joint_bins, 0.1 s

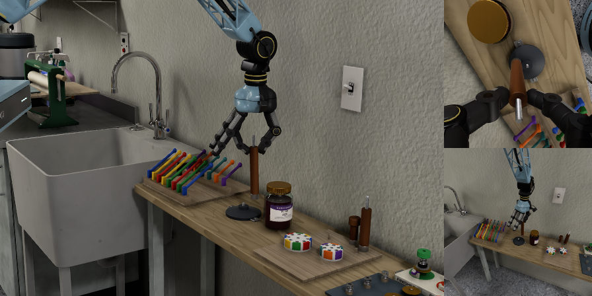R joints 8 50 27 92 -25 43 -155, 783 148 201, 1 7 -100, -100 -5 -1, 18, tips 0 -22 175, 30 108 170, 0 19 177, -30 108 170. Torso joints 602. Camera 579 -1423 612, 7 96 -25, 100 -7 1

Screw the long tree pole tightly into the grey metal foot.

126 128 127 129 128 129 130 5 128 128 128 128 128 128 128 128 128 128 128 128 128
